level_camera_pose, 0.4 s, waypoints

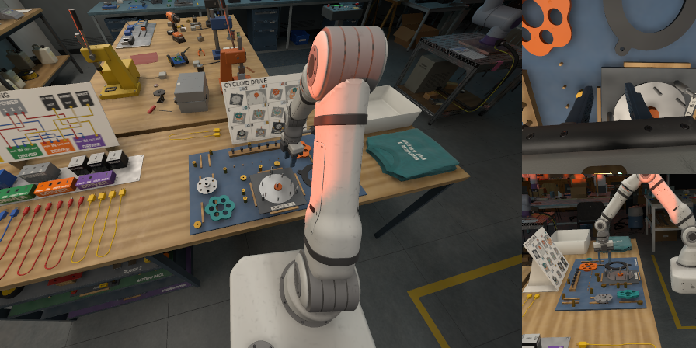R 126 626 567, 3 100 -2, 34 -3 -94, 44. Base. Head -6 52. Camera 708, 0 79 62, 100 0 0
R531656392503600498534497406044 B500500500 E500500

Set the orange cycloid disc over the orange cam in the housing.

R543657416507600500574495433044
